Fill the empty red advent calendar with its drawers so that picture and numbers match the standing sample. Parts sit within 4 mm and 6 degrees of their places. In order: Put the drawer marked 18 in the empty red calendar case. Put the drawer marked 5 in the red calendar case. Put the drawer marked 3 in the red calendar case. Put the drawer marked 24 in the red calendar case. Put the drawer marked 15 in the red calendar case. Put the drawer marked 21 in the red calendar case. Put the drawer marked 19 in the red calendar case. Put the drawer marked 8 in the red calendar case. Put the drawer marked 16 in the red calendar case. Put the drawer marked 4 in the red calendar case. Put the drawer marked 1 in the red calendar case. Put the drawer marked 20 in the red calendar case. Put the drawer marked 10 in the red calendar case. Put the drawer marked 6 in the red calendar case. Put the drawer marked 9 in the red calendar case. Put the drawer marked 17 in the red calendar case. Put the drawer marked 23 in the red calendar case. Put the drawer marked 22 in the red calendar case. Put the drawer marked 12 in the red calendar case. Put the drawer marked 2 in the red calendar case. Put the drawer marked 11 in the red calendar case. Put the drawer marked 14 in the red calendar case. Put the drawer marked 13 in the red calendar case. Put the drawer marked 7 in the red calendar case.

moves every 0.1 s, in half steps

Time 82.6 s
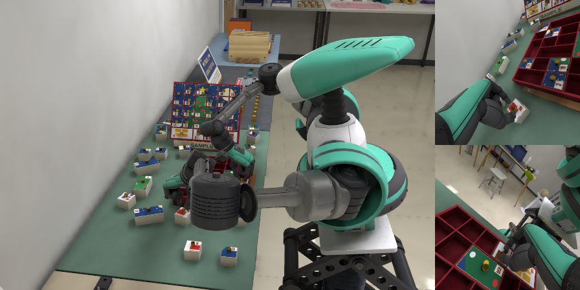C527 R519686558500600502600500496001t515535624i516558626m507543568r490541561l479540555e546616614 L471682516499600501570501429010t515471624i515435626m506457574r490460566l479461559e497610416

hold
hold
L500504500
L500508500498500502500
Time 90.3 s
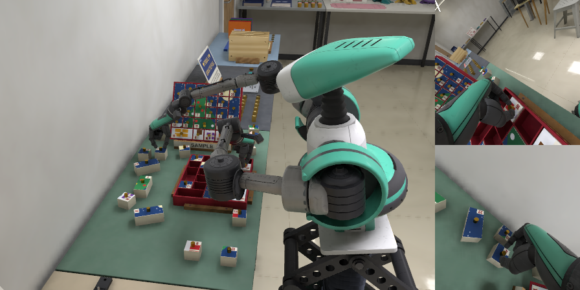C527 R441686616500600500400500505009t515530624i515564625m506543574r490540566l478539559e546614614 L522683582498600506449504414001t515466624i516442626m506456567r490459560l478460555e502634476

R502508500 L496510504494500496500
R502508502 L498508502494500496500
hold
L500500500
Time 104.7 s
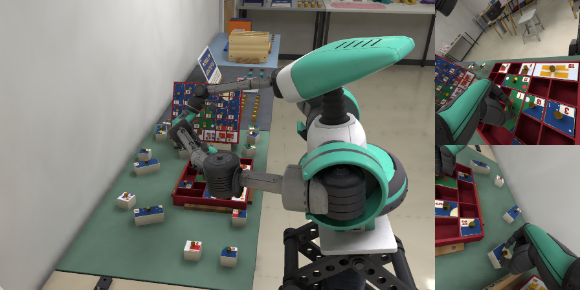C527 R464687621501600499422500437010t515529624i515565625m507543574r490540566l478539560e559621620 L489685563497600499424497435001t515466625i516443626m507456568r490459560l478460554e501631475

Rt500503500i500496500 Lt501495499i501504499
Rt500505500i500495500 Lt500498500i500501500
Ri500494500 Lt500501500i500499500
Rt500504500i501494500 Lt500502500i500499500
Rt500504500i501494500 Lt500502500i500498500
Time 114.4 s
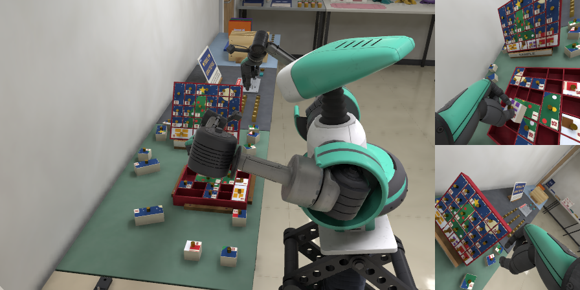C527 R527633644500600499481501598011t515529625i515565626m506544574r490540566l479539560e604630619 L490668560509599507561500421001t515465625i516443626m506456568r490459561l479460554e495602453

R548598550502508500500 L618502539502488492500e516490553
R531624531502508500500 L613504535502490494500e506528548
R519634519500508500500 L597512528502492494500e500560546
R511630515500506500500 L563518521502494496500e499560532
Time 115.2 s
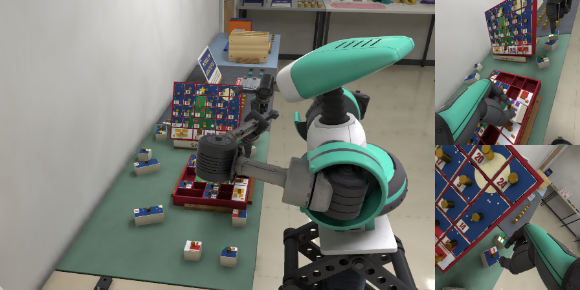C527 R537676654500600499489501599011t515529625i515565626m506544574r490540566l479539560e622639608 L519674569514598511568498427001t515465625i516443626m506456568r490459561l479460554e497615467

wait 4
R500498500
hold
R500498500
hold
R500498500500502500500
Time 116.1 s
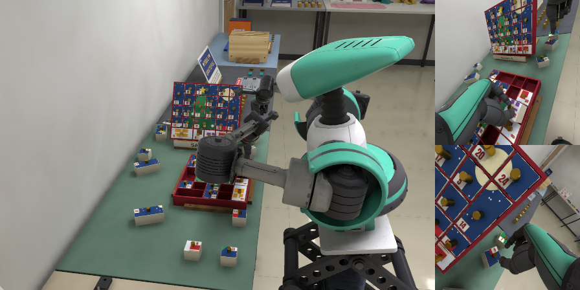C527 R537677654500600499489501599011t515529625i515565626m506544574r490540566l479539560e622639608 L519674569514598511568498427001t515465625i516443626m506456568r490459561l479460554e497616466

hold
hold
hold
R498502500 L500502500502500498500
R496506498 L500508502502498494500e496522494
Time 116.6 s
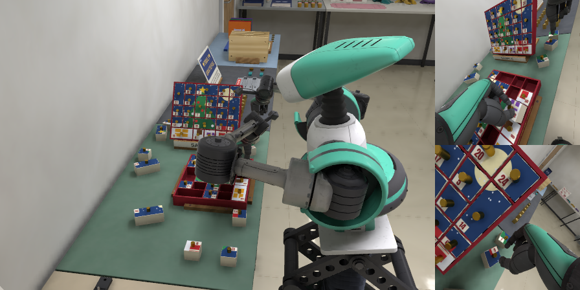C527 R536677654500600499490501599011t515529625i515565626m506544574r490540566l479539560e622639608 L519674569514598511568498427001t515465625i516443626m506456568r490459561l479460554e497616466

R496508498 L498510502502498494500e496530494
R496510498 L494508498e496524490
R498510498502500502500 L492504494e496518490
R498508498 L494506494e496518492
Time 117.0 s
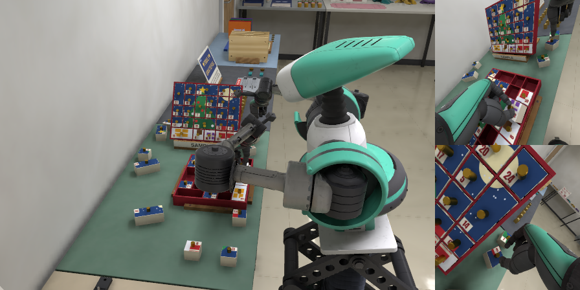C527 R535679654500600500490500599011t515529625i515565626m506544574r490540566l479539560e622638608 L518676569517598512569497427001t515465625i516443626m506456568r490459561l479460554e496621465

R498508498 L498510498e498518496
R496508500 L500510502e500516500
R498510500e500492502 L502510502e502514502
R500510498 L504510502498500504500e504512506
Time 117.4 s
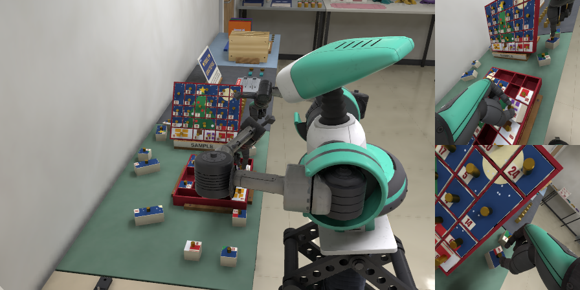C527 R535681654499600500490500599011t515529625i515565626m506544574r490540566l479539560e622638608 L518678569517598512569497427001t516465625i516443626m506456568r490459561l479460554e496625464

R500508498 L506508502496500506500e505510512
R500508500 L506510502496500506500t500494498e505510514
R500508500 L504510502496500508500e505510512
R500508500 L504510502496500508500e507508514
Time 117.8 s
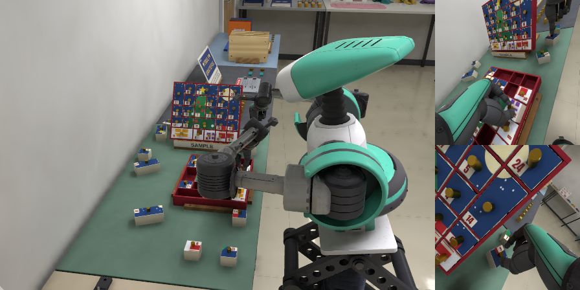C527 R535683653499600500490500599011t515529625i515565626m506544574r490540566l479539560e622638608 L519680570512599509569499427001t516465624i516443626m506456568r490459561l479460554e497627467

R500508500 L504512502494500508500e507508514
R500510500 L504512502494500506500e507510514
R500510500 L504512502496500506500e505512512
R500508500 L504510502496500506500e506512510
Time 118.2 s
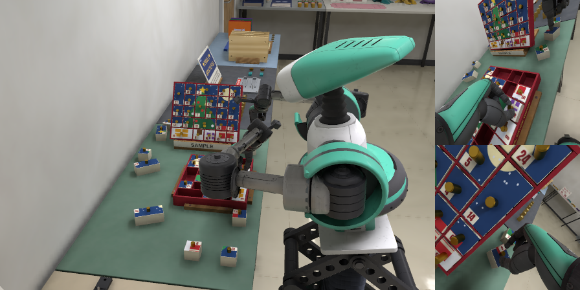C527 R535685653499600500490500599011t515529625i515565626m506544574r490540566l479539560e622638608 L519683570507600505569499427001t515465624i516443626m506456568r490459561l479460554e499629470

R500508500 L504510502496500506500e507512512
R500508500 L504508502496500508500e507512512
R500506498 L504508502
hold
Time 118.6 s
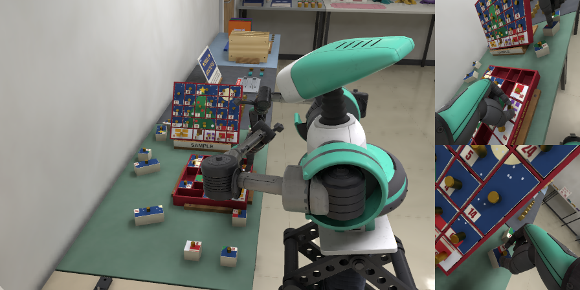C527 R535687653499600500490500599011t515529625i515565626m506544574r490540566l479539560e622638608 L520685570503600503569500427001t515465624i516443626m506456568r490459561l479460554e500632472

L500500500
hold
Rt500501500i500499500
Rt500506500i500495500 Lt500497499i500503499
Lt500501500i500499500
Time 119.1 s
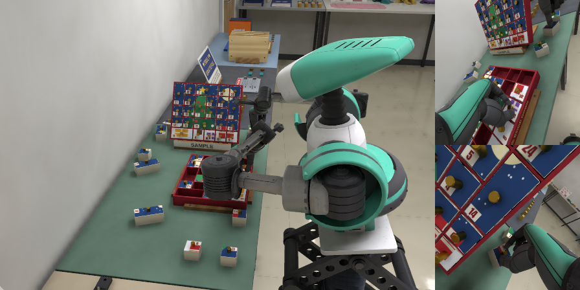C527 R535687653499600500490500599006t515532625i515562626m506544574r490540566l479539560e622638608 L520685570503600503569500428002t515466624i516443626m506456568r490459561l479460554e500632473

R500500500t500506500i501494500
Rt500506500i501494500 Lt500501500i500498500
Rt500502500 Lt500502500i500498500
Rt501505498i501495498m500499499r500500499l500500499 Lt500503500i499496500
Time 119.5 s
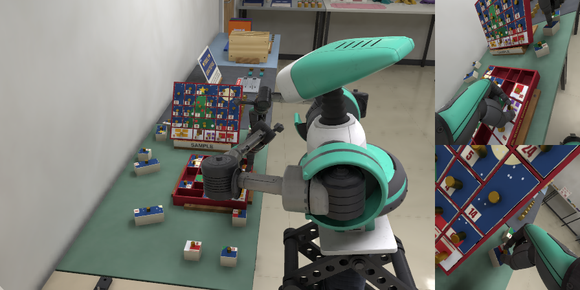C527 R535687653499600500490500599002t515535625i516558626m506544574r490540566l479539560e622638608 L520685570503600503569500428005t515468624i516441626m506456568r490459561l479460554e500632473

Rt501506498m501499497r500500497l500500498 Lt500504500i499494500m500500502r500500502l500500502
Rl500500497 Lt500502500m500501503r500501503l500501503
Rt500505498m500500497r500500497 Lm500501504r500500504
Rm500500497l500501498 Li500499500m500501503r500500502l501501503
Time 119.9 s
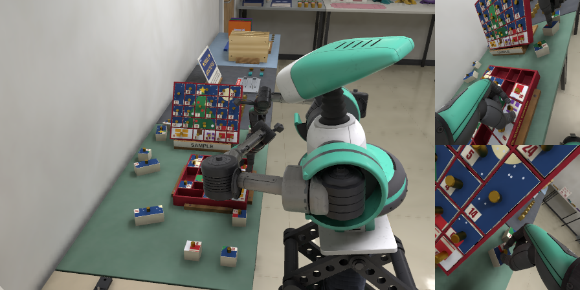C527 R535687653499600500490500599001t515535624i516559626m506543570r491540562l479539557e622638608 L520685570503600503569500427009t515471624i515436626m506457572r490460564l478461557e500632473

R500490500 L500490500m500500502r500500502l500500502e502506500
R500478500m500500498r499501498l500501498 L500474500m500499502e502506500
R500460500 L498452490500502500500r500500501l500500501e494490492
R500442500 L495432478500504500500e487474479
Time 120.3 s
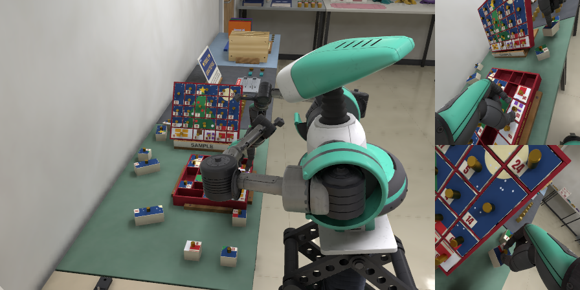C527 R535681654499600500490500599001t515535624i516559626m506544568r490541560l478540555e622638608 L520678569503600503568500427010t515471624i515435626m506456574r490460566l478461559e500632472

R502436504500494500500 L486424453498508500500
R507440514500486500500 L479426425498514500500e471486427
R515456531502472500500 L472430403500516502500
R522474549502454500500e523514479 L469430391500518502500
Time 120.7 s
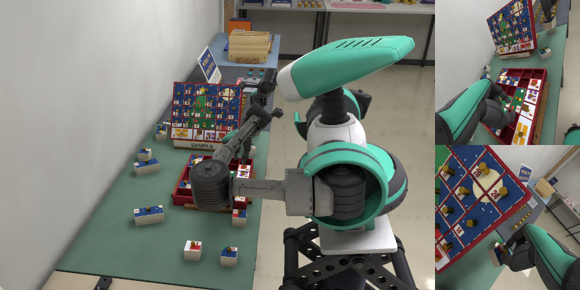C527 R537670658499600501474499597001t515535624i516559626m506544568r490541560l478540554e623638607 L515662552502600503561501421010t515471624i515435626m506456574r490460566l478461560e494627457

R529490561502440500500e525518475 L467430386498520500500
R535498570502432502500e519512481 L467432386498520500500
R535498558504428504500e515508485 L469430387498520500500
R537498530504428506500e513512485 L469430387496520500500
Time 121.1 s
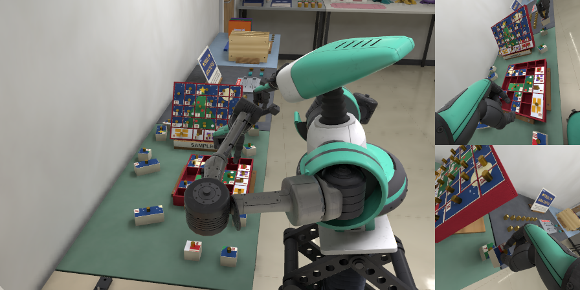C527 R544669671498600501430498571001t515535624i516559626m506544568r490541560l478540554e627640604 L508647528501600502548501413010t515471624i515435626m506456574r490460566l478461560e493624430

R525500487504428504500e513516483 L467430386496520502500
R506500446504428504500e511518482 L467432386498522500500
R493500424502428504500t501505499r500501500e507522484 L467430384498522500500
R490500417500428504500e500516492 L465430384498520500500
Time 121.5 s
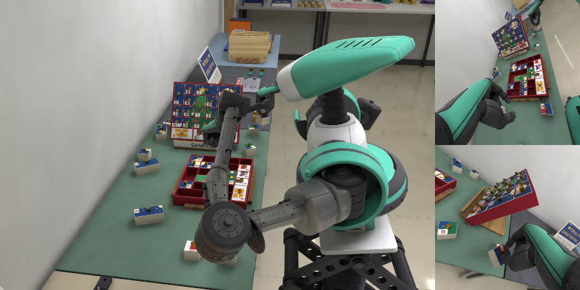C527 R545669659494600500403494526001t515535624i516559626m506544568r490541560l478540554e630644600 L501632503499600501534501406010t515471624i515435626m506456574r490460566l478461560e500622406

R488500417500428502500e496514498 L467434390498518500500
R488500419500428502500e490512504 L470436401498518500500
R488502419498428502500 L476450421498514500500
R486500419496428502500 L484466447500510500500
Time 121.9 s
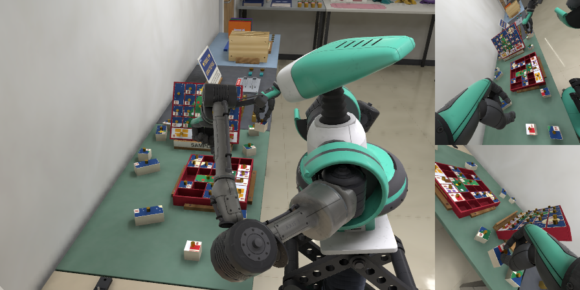C527 R542669642492600497404492473001t515535624i516559626m506544568r490541560l478540554e628646600 L495620484498600500524501403010t515471624i515435626m506456574r490460566l478461560e510620393

R488502417496428502500 L491484472
R488502417498426502500e477498521 L497494488498502498500
R486502417496426502500e471494527 L498498498
R482500419496428500500e467490531
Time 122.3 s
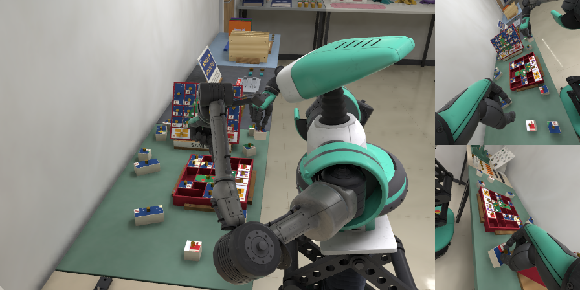C527 R539669624494599491432489428001t515535624i516559626m506544568r490541560l478540554e624645604 L495618481499600500522500402010t515471624i515435626m506456574r490460566l478461560e511620391

R475500423496428500500e460482536
R467500424496428500500e446476544
R459500428496428500500
R451500434496428500500
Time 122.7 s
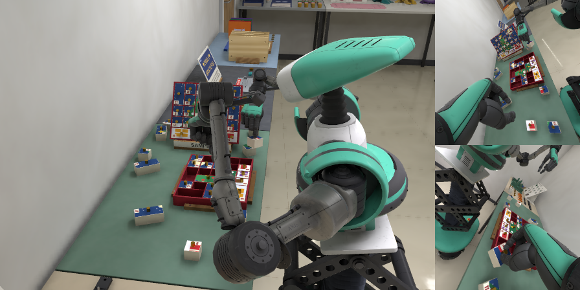C527 R533669610499599487473487405001t515535624i516559626m506544568r490541560l478540554e613640613 L495618481499600500522500402010t515471624i515435626m506456574r490460566l478461560e511620391

R440500443496430500500
R434500451496430500500
R432502459496432498500
R433504467496438498500
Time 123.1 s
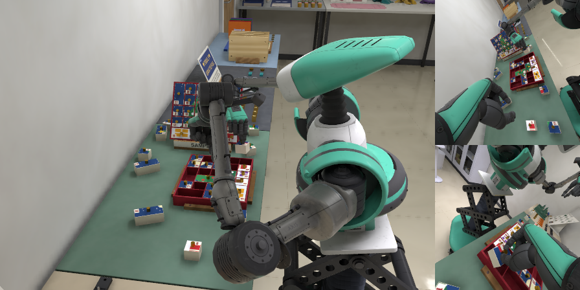C527 R518670598509598485530483406001t515535624i516559626m506544568r490541560l478540554e589624623 L495619481499600500522500402010t515471624i515435626m506456574r490460566l478461560e511620391

R445512478498450500500
R463520486498466502500t502505499e428476493
R482522493500482502500e462496494
R494520498e486506497
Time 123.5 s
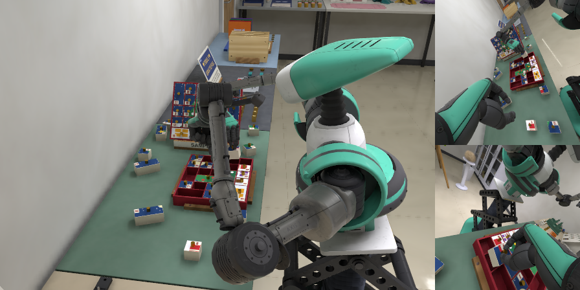C527 R512673595513598486549482415001t516535625i516559626m506544568r490541560l478540554e571617622 L494619481499600500522500402010t515471624i515435626m506456574r490460566l478461560e510621391

R500512500
hold
hold
hold
hold
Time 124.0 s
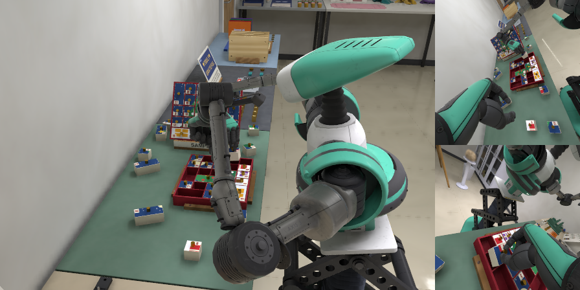C527 R512675595512598487550483415001t516535625i516559626m506544568r490541560l478540554e571617622 L495619481499600500522500402010t515471624i515435626m506456574r490460566l478461560e511620391

hold
R500500500
R498504500498494500500
R498508498498488502500
R498508500498490502500
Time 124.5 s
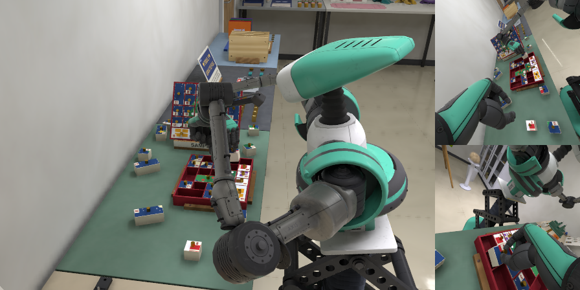C527 R511676595512598486554482418001t516535625i516559626m506544568r490541560l478540554e569617622 L495619481499600500522500402010t515471624i515435626m506456574r490460566l478461560e511620391

R496506504
R496504508500498500500t499505498
R498506506
R500510502
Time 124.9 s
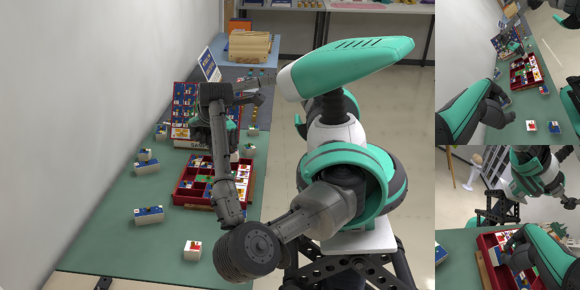C527 R511678596512598486555482419001t516536624i516559626m506544568r490541560l478540554e568617622 L495619481499600500522500402010t515471624i515435626m506456574r490460566l478461560e511620391

R500512498
R502510498502500502500
R502510496506500504500
R502510496508500504500
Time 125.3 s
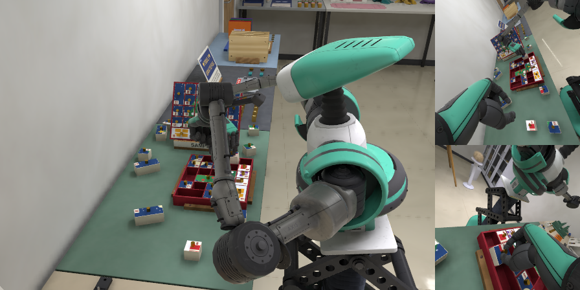C527 R511680596510599489556485418000t516536624i516559626m506544568r490541560l478540554e568617622 L495619481499600500522500402010t515471624i515435626m506456574r490460566l478461560e511620391

R502510496506500504500
R502510496506500506500
R502510496508500506500
R502510496508500504500t500503499i500494498
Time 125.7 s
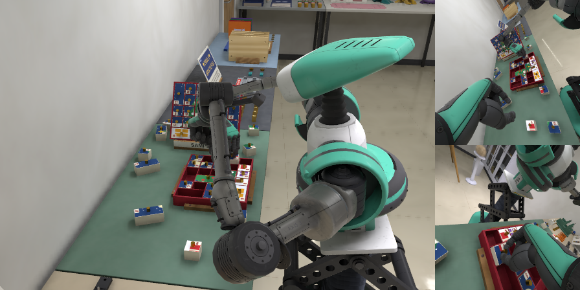C527 R511682595506600494556491418000t516536624i516559626m506544568r490541560l478540554e571618622 L495619481499600500522500402010t515471624i515435626m506456574r490460566l478461560e511620391

R502512496506500504500
R502512498506500504500
R502510496506500504500
R502510496506500504500
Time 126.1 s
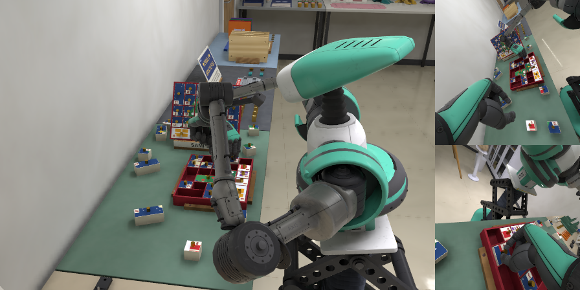C527 R512685594504600498556496418001t516535624i516559625m506544568r490541560l478540554e572618622 L495619481499600500522500402010t515471624i515435626m506456574r490460566l478461560e511620391

R502510496506500504500
hold
hold
hold
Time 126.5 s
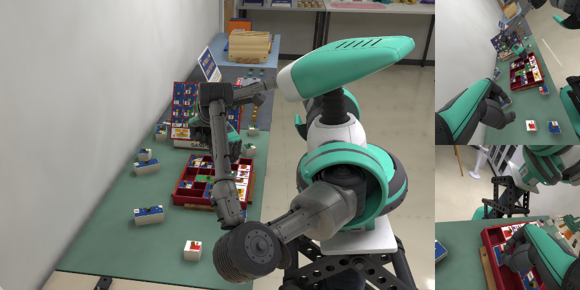C527 R512686594502600500556499417001t516535624i516558625m506544568r490541560l478540554e573619623 L495618481499600500522500402010t515471624i515435626m506456574r490460566l478461560e511620391

R500500500t500502500i501498500
Rt500499500i500501500
hold
Rt500498500i499501500
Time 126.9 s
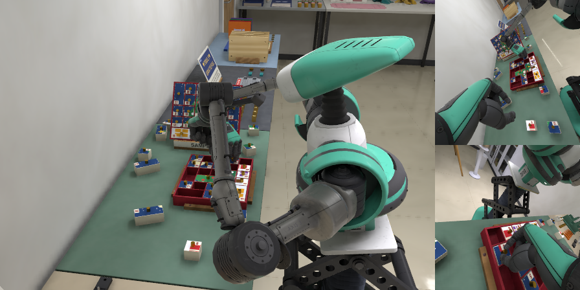C527 R512686594502600500556499417003t516534624i516560625m506544568r490541560l478540554e573619623 L495619481499600500522500402010t515471624i515435626m506456574r490460566l478461560e511620391

Rt500498500i499502500
Rt500496500i499504500
Rt500497500m500500501r500500501l500500501
Rm500500502r500500502l500500502
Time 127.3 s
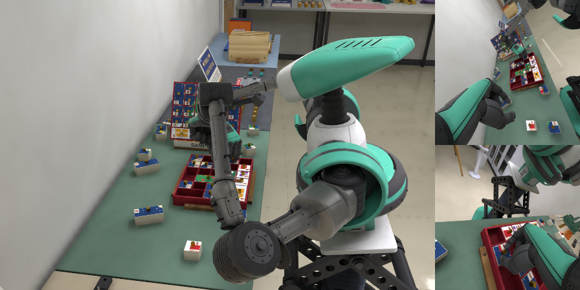C527 R512686594502600500556499417008t516530624i515563626m506544569r490541561l478540555e573619623 L495619481499600500522500402010t515471624i515435626m506456574r490460566l478461560e511620391

Ri500501500m500499503
Rt499499500m500499503r500500502l500500502
R500486500m500500502r500500502
R502464500m500500502r500500502l500500502
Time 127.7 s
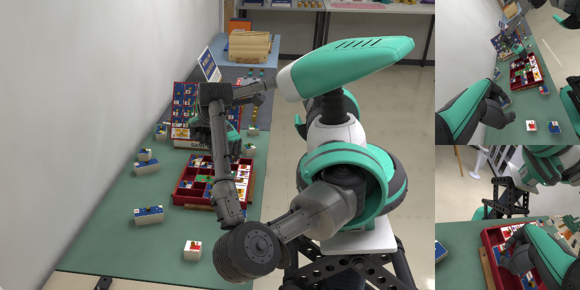C527 R512684594502600500556499417009t515530624i515564626m507543572r490541563l478540557e573619623 L495619481499600500522500402010t515471624i515435626m506456574r490460566l478461560e511620391

R502442500r500500502
R500426500m500501502l501500501
R500438500r500499501
R500462500r500499501l501499501
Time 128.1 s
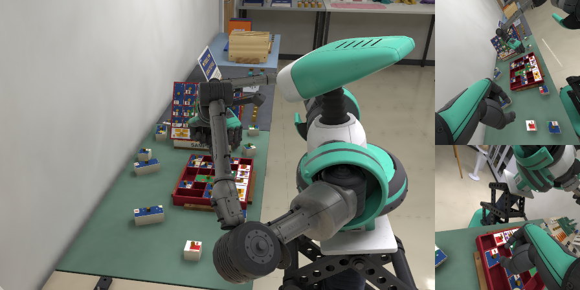C527 R512672594501600500556499417009t515530624i515564626m507543574r490541565l478540559e575618623 L495618481499600500522500402010t515471624i515435626m506456574r490460566l478461560e511620391

R500484500
hold
hold
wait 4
B499497502
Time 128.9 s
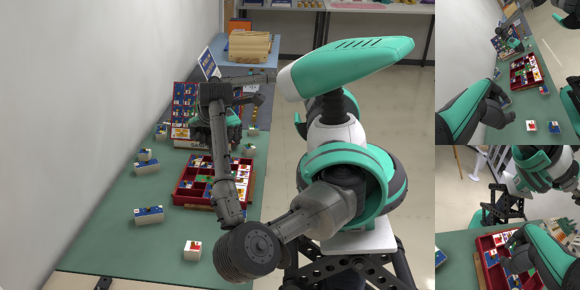C527 R512670594502600500556499417009t515530624i515564626m507544574r490540566l479539559e575617623 L495619481499600500522500402010t515471624i515435626m506456574r490460566l478461560e511620391

B496490509
R502500502 B491481517
B487472525
B485465531
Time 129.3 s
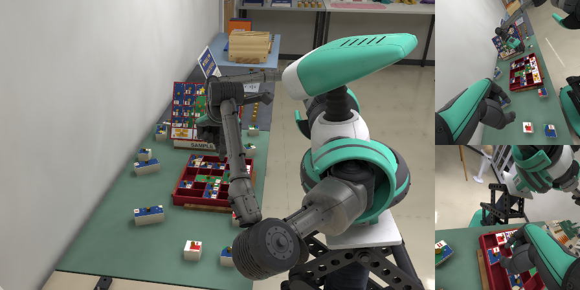C527 R511670598502600501561499421009t515530624i515564626m507544574r490540566l479539559e574618629 L501619484499600500528500404010t515471624i515435626m506456574r490460566l478461560e520620395

B483460535
B482458537
B482458538
B484460535
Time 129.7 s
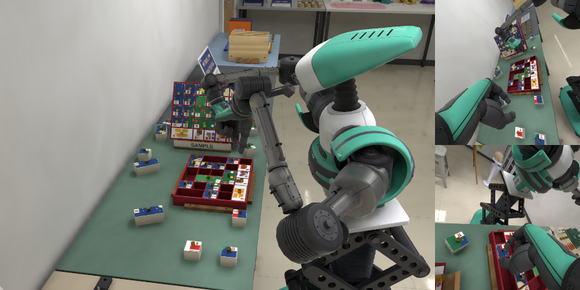C527 R510670605502600500569499427009t515530624i515564626m507544574r490540566l479539559e568618643 L511618491499600500537500407010t515471624i515435626m506456574r490460566l478461560e541620404

B486465531
B488473524
B492482517
B496491508
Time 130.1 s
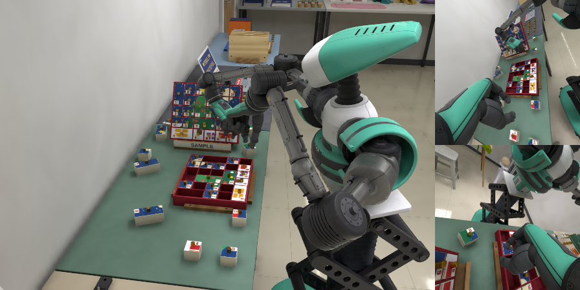C527 R509670611502600500574499433009t515530624i515564626m507544574r490540566l479539559e564618653 L518618497499600499544500410010t515471624i515435626m506456574r490460566l478461560e554620413

hold
hold
hold
hold
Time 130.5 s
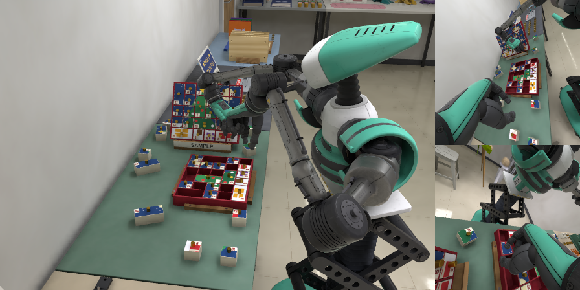C527 R509670610502600501574499433009t515530624i515564626m507544574r490540566l479539559e563618653 L518619496499600500544500410010t515471624i515435626m506456574r490460566l478461560e555620413

hold
hold
hold
L492512494500492500500
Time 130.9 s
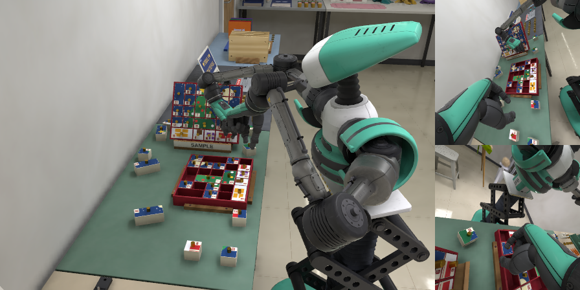C527 R509670611502600501574499433009t515530624i515564626m507544574r490540566l479539559e564618653 L518619497499600500545500411010t515471624i515435626m506456574r490460566l478461560e555620413

L482526489500482500500
L467548482500466500500
L451570476500452500500
L441586467500440500500
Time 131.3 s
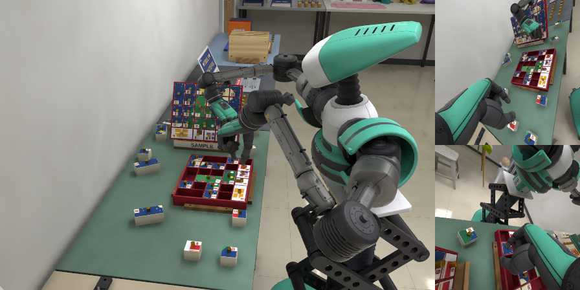C527 R509670611502600501574499433009t515530624i515564626m507544574r490540566l479539559e564618653 L510631492500600500569500427010t515471624i515435626m506456574r490460566l478461560e560623410

L435592465500436502500
L433594465500434502500
L433596465500434502500
L435598465500432502500
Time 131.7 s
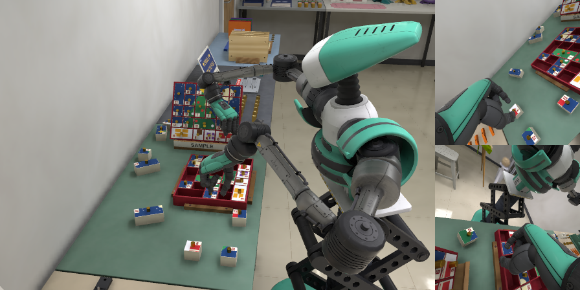C527 R509670611502600501574499433009t515530624i515564626m507544574r490540566l479539559e564618653 L495651485500600500595500468010t515471624i515435626m506456574r490460566l478461560e564629408

L435598467500434502500
L437596467498438502500e477528517
L443592471498444502500
L459568480498458502500
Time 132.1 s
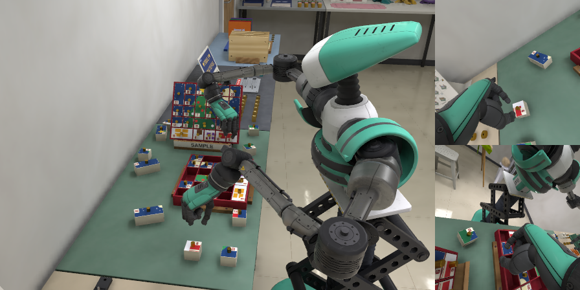C527 R509670611502600501574499433009t515530624i515564626m507544574r490540566l479539559e564618653 L483669479500600500600500507010t515471624i515435626m506456574r490460566l478461560e559635412

L476544489500474502500
L488522493500486502500
hold
hold
hold
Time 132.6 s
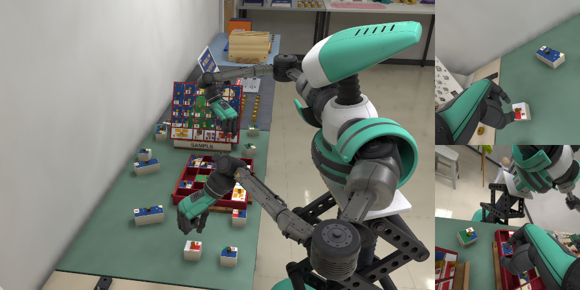C527 R509670611502600501574499433009t515530624i515564626m507544574r490540566l479539559e564617653 L480676477499600500598501520010t515471624i515435626m506456574r490460566l478461560e557638414

hold
L500508500
L500520498
L500532496
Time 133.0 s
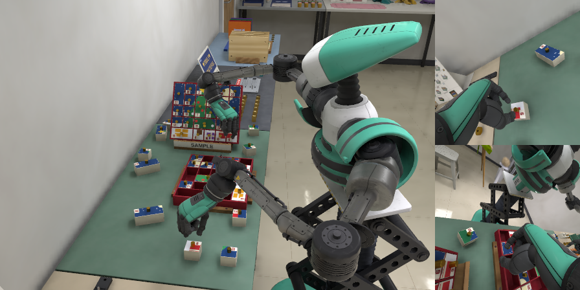C527 R509670611502600501574499433009t515530624i515564626m507544574r490540566l479539559e564617653 L480679477499600500598501520010t515471624i515435626m506456574r490460566l478461560e558639414

L498536496
L500536498
L500528500
L500516500
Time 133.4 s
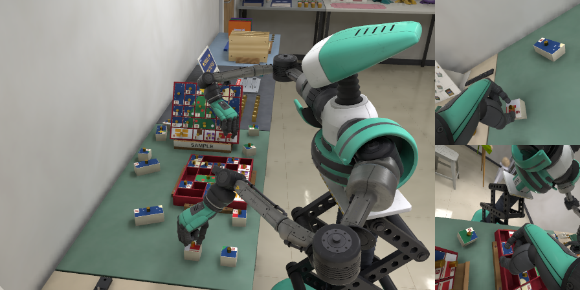C527 R509670611502600501574499433009t515530624i515564626m507544574r490540566l479539559e564618653 L480686476499600500598501520010t515471624i515435626m506456574r490460566l478461560e559641414

hold
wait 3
Lt500495500i500506500
hold
Lt500495500i501507500
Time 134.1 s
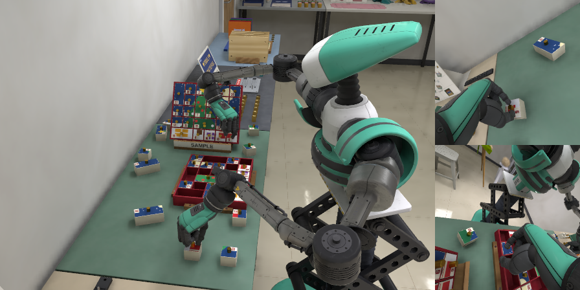C527 R509670611502600501574499433009t515530624i515564626m507544574r490540566l479539559e564618653 L480686476499600500598501520004t515467625i515440626m506456574r490460566l478461560e559642414

Lt500495500i501507500
Lt500499500i500503500
Lt501495498i501506497m500500499r500500499l500500499
R494500500500504500500 L502492500m500500497r500500497l501500497
